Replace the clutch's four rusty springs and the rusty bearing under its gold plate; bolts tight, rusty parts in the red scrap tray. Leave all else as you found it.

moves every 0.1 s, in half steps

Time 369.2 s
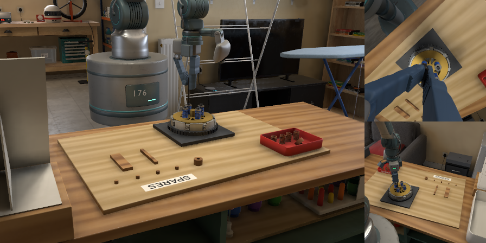C518 R506566539499600501583501444003e476423584

R504500495499606498500
R502498493499606498500
R501498493498606499500
R499500493500606500500
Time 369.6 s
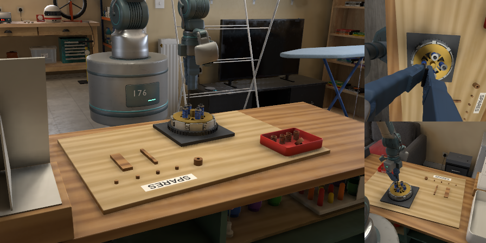C518 R507566537500600500517500401003e476424583

R496500493500606500500
R494500494500606500500
R493500495498602500500
R492500496499584503500
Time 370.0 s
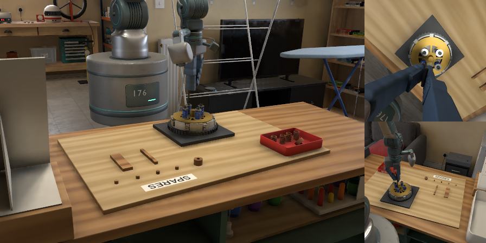C518 R506566535501600500443500418003e475424582

R495498499501558502500
R496492501501524502500
R497486503500490500500
R500486506499446501500
